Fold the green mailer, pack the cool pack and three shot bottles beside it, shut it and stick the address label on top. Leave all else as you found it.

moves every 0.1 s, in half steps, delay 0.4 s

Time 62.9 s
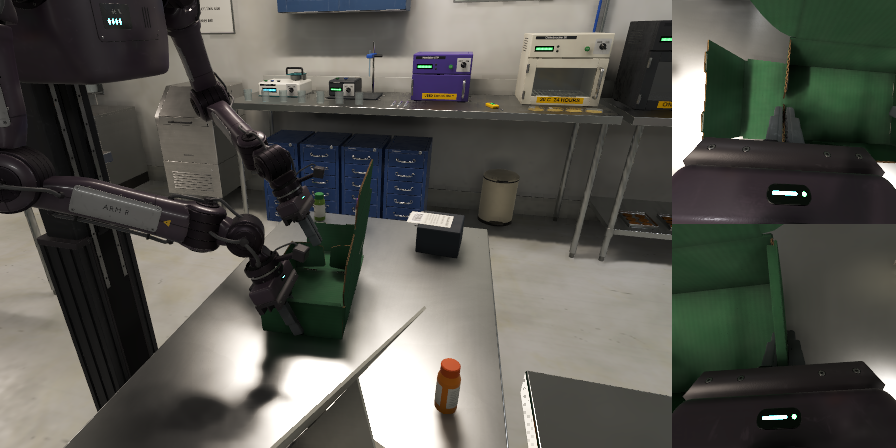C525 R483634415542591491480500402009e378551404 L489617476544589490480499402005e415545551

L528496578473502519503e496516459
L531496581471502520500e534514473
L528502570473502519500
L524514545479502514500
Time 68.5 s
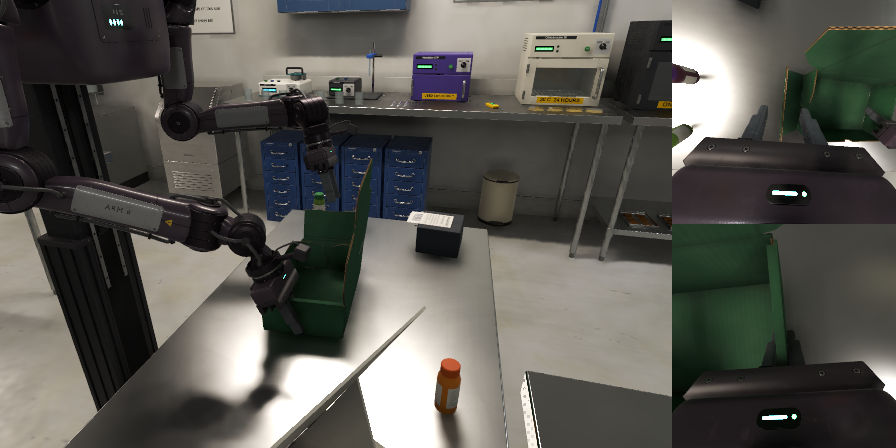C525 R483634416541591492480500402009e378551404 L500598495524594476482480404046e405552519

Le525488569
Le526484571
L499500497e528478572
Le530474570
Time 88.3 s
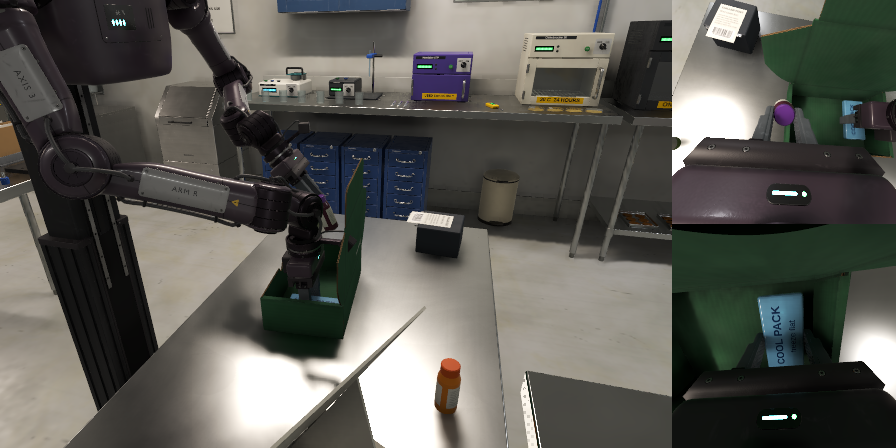C525 R488632428506600499481500402055e405546403 L492594479563576488481500402028e427534567

hold
R498492499
R497458501502500501500
R496422501e484506499
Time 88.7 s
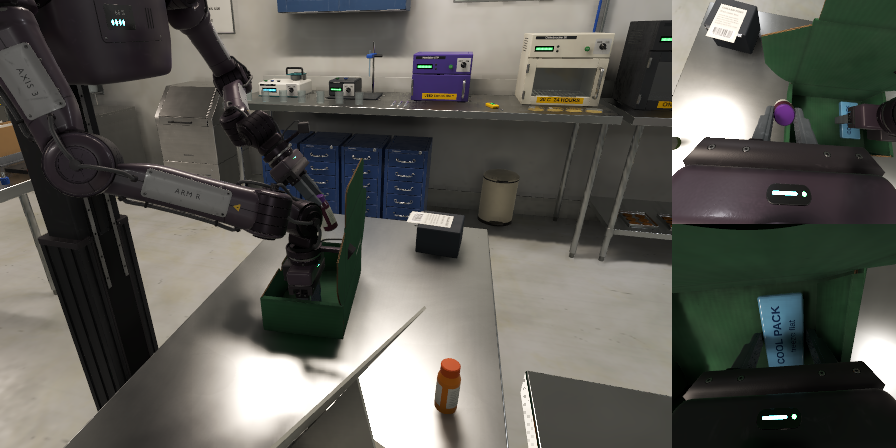C525 R488635428507600498481500402065e406546403 L492594479563576487481500402028e427534567

R495406496
R495410490498500499500 L496498492
R486422477499500496500 L499502464
R477434461498500493500 L501508435
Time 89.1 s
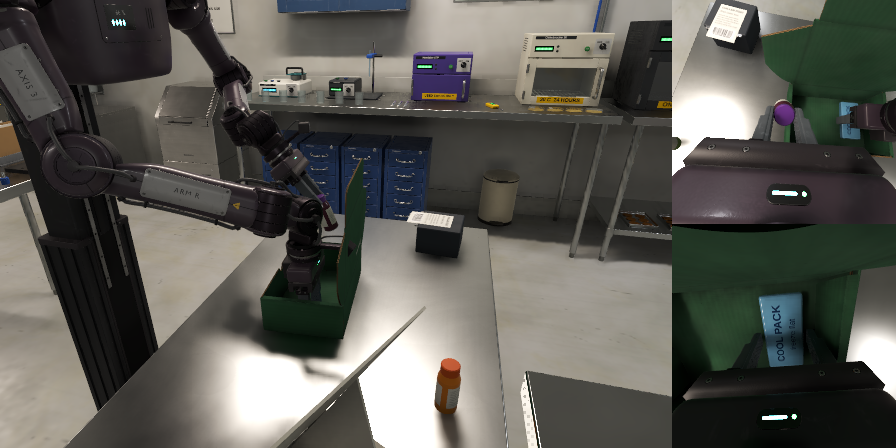C525 R488631428507600499481500402063e405546403 L492594480563576488481500402028e427534567

R464444441497500491500 L506518428
R458450428497500489500 L510530440
R454452427497500489500 L518546464
R455452429498500487497 L522560482
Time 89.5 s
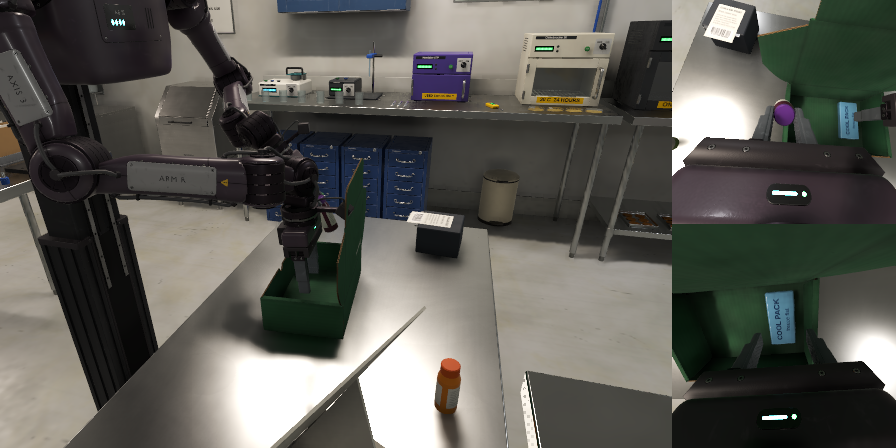C525 R487612426509600499481500402063e398549406 L492594477563576487481499402028e428536564

R456452432498500487497 L525568493500500500500
R457452430497500489500 L523568499
R458452428497500489500 L515554500e500508479
R460456433497500489500 L502540501499500502500
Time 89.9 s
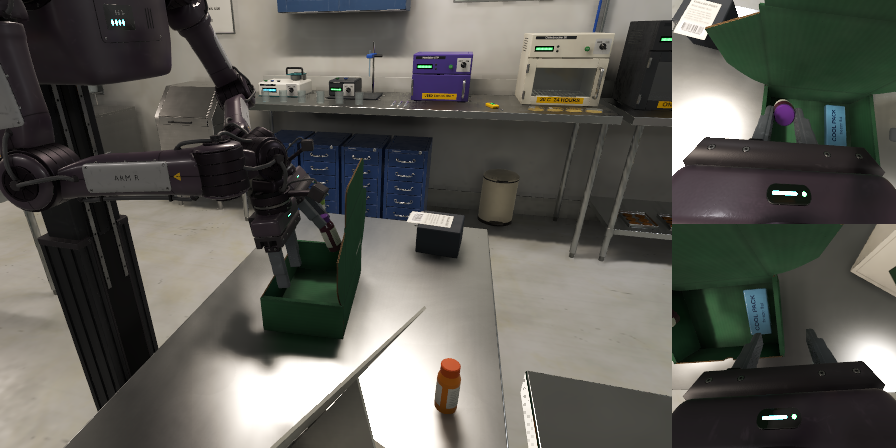C525 R479601412517598497481500402063e385551407 L495601464563576488481500402028e431542551

R473472460498502493500 L480530504503500511500
L460526508505500523500
R498498499498500499500 L457534510506500529500
L468548509505500531500
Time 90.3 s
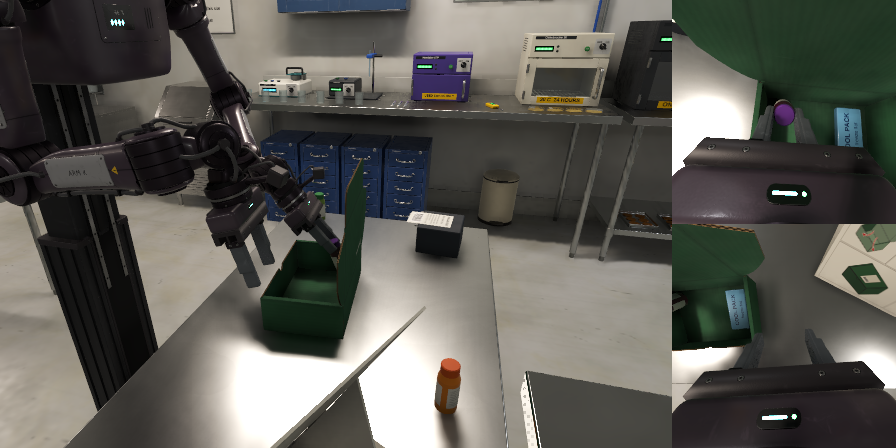C525 R469590396527596496481501402060e376552417 L500615463563576488481500402028e429545545

L482558505505500531500
L491554503506500529510
L493534502503500518500
hold
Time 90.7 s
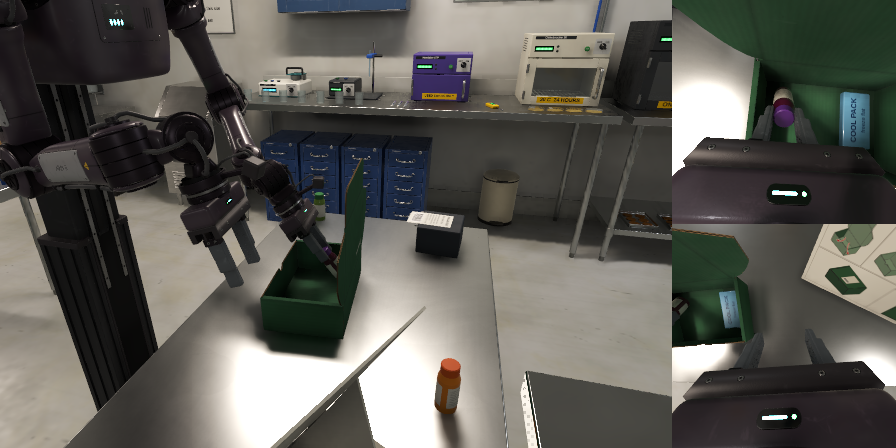C525 R465587391530595494481500402060e375552421 L494621464553584491482501402029e426547544

hold
L499496502500500500500
hold
L500498500
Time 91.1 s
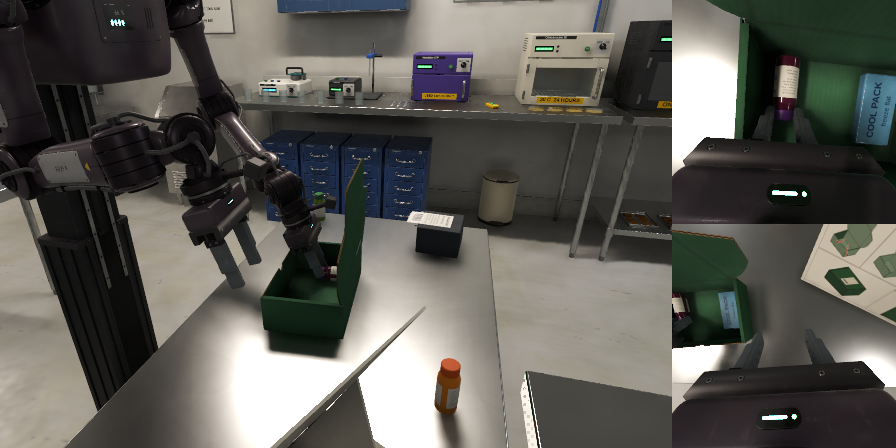C525 R466587390530595494481500402060e375552421 L492632464536593493482500402033e422549537

hold
hold
hold
hold
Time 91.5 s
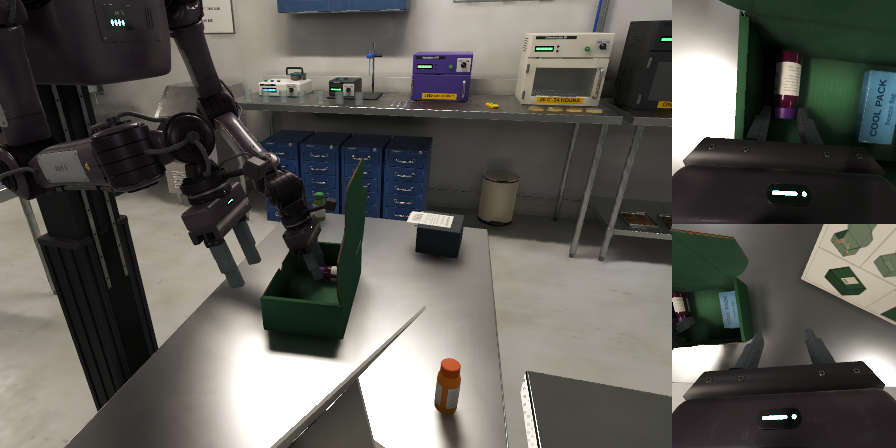C525 R466587391530595494481500402060e375552421 L492632464535593494481500402038e422549536

R499498504
L499498504
hold
R497498501
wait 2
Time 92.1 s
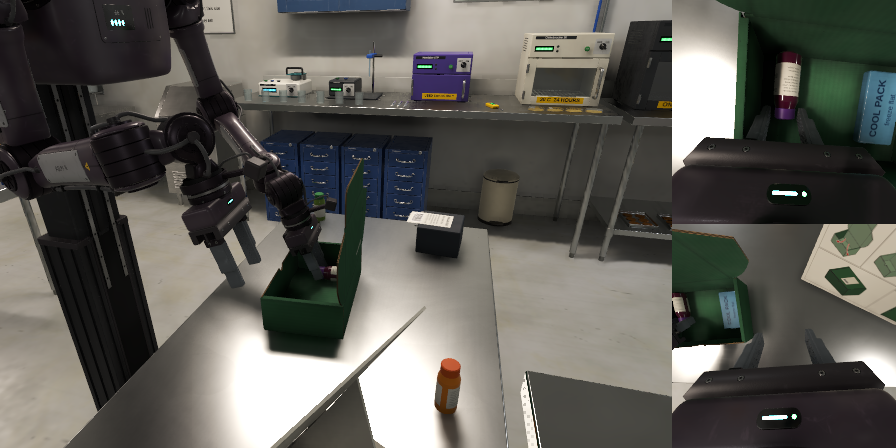C525 R466587391530595494481500402060e375552421 L492632464535593494481500402038e422549536

L484450503
L471406506500502500500
L478402510498502499500
L490418518498500499500
L496442545497498495500e476488543
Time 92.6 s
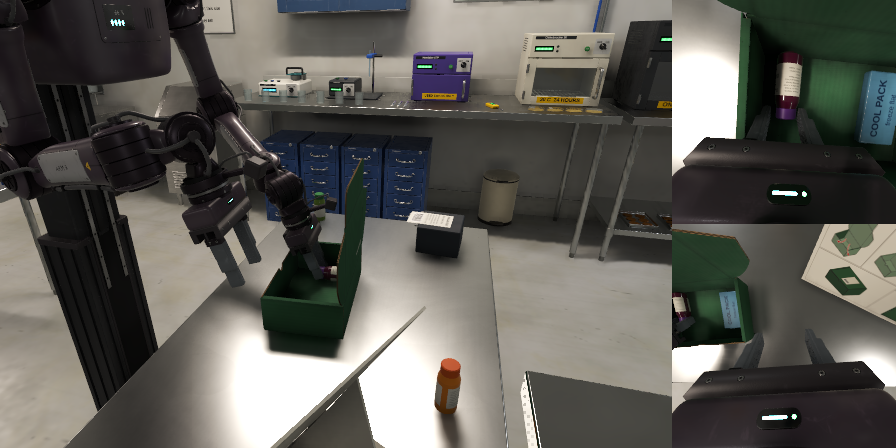C525 R466587391530595494481500402060e375552421 L492632465535593494481500402038e422549537

L498466573494496492500e463478564
L497478596491494489500
L497480610491494489500
L495480616491496489500
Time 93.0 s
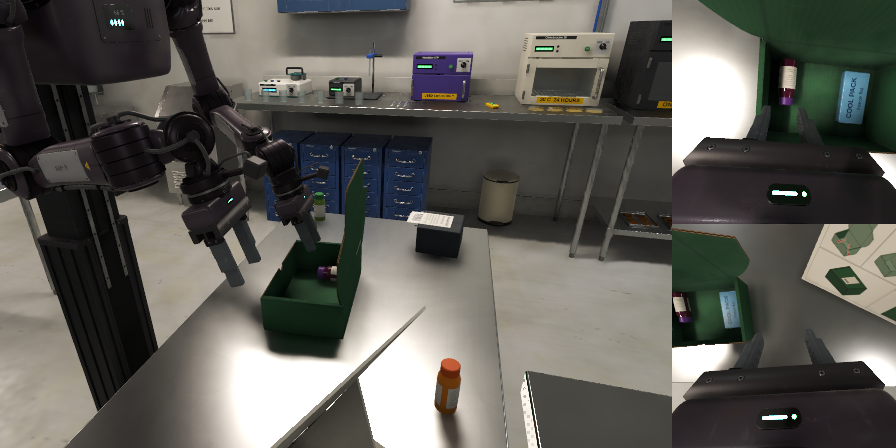C525 R466587391530595494481500402060e375552421 L488613467536593492481499402038e417548544

L496480614493496489504e439450567
L496482612e453450556
L500484613499502502509e465456544
L501488616504506508500
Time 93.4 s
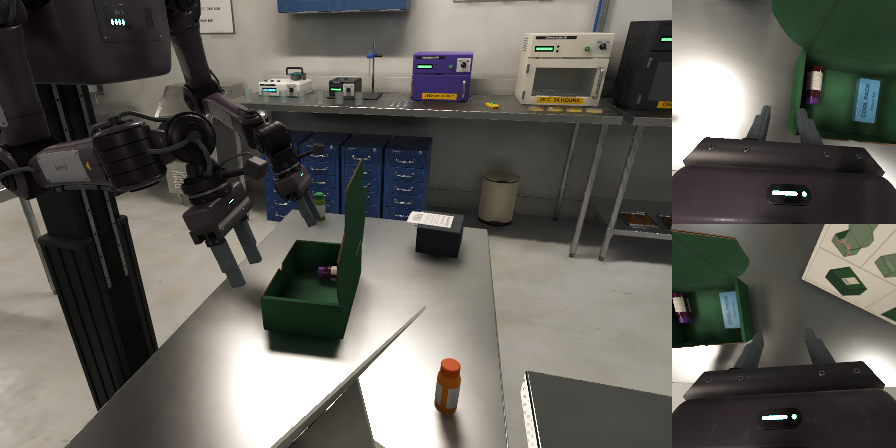C525 R466587391530595494481500402060e375551421 L488607486543590488484495401038e405542560

L501488616508508513507
L499490615511510518500
L501490618512512521506
L501490618512512521500e541464536
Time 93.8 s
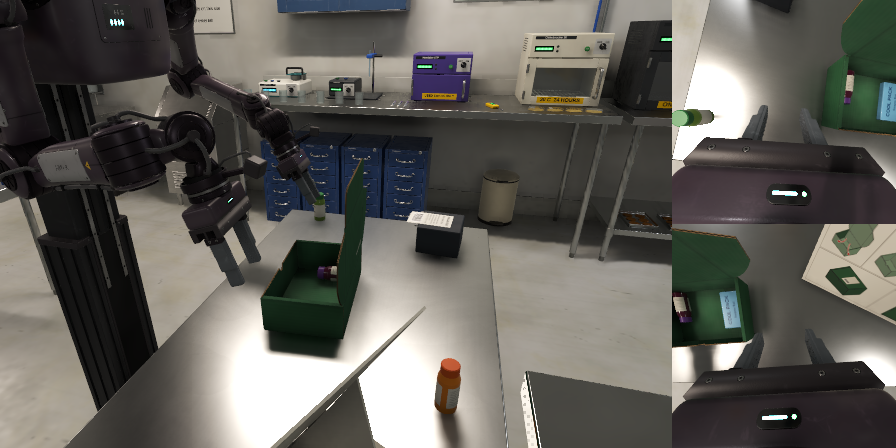C525 R466587391530595494481500402060e375552421 L487603512546588485485492402047e394531572

L501490609511510518500
L500492567507506511500
hold
hold
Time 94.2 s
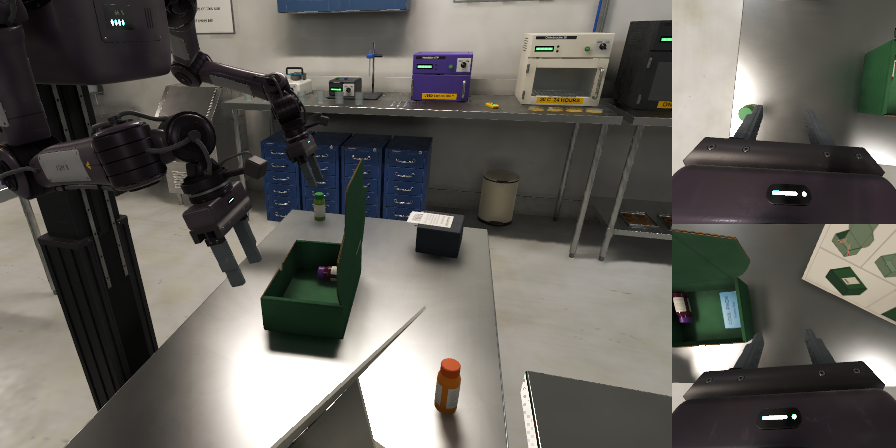C525 R466587391530595494481500402060e375552421 L488601537534593489478496403060e396524579

hold
hold
hold
hold
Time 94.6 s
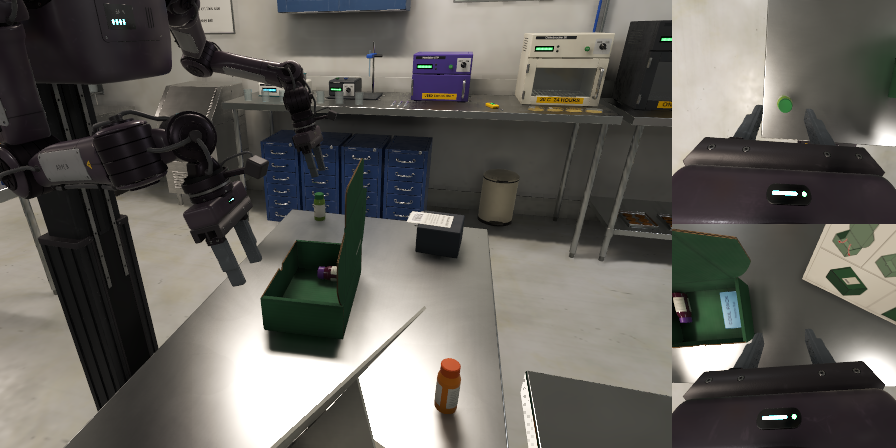C525 R466587392530595494481500402060e375551421 L488599553525596492473499404060e401519584

L499500497
hold
hold
hold
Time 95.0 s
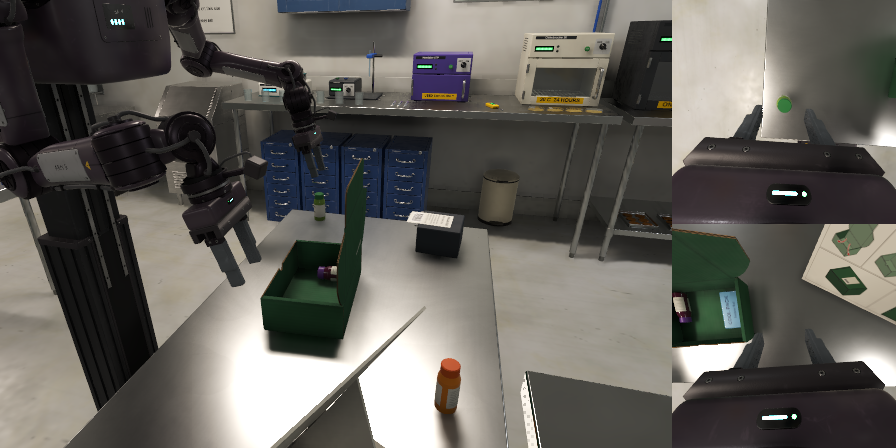C525 R466587391530595494481500402060e375551421 L488599553525596492473499404060e401519584

hold
L495530494
L496562492502500501495
L496566492
L497558495500500500486
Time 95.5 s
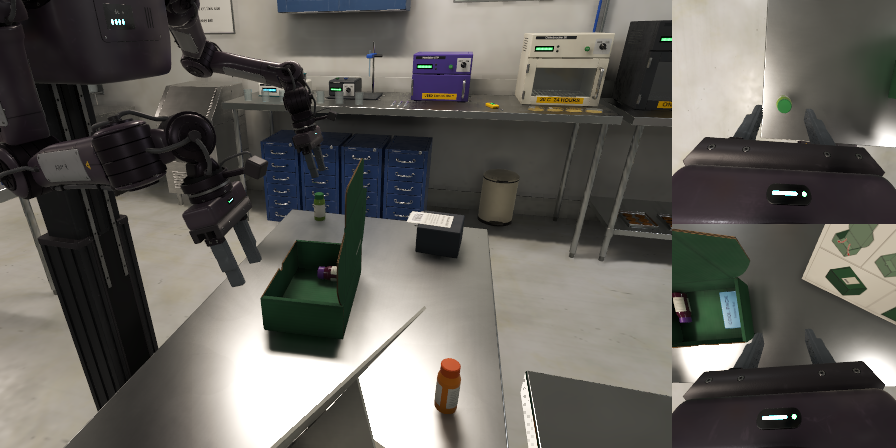C525 R466587391530595494481500402060e375551421 L488600552525596492473499404060e401519584

L495552496
L496542499
L496522499501500498500
hold
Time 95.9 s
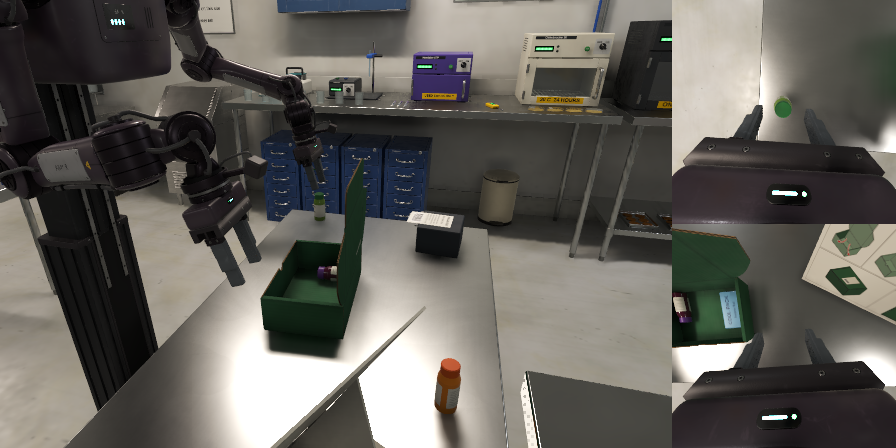C525 R466587391530595494481500402060e375551421 L488608552525597493473500404060e402522581

hold
L498498499500500500478
hold
hold
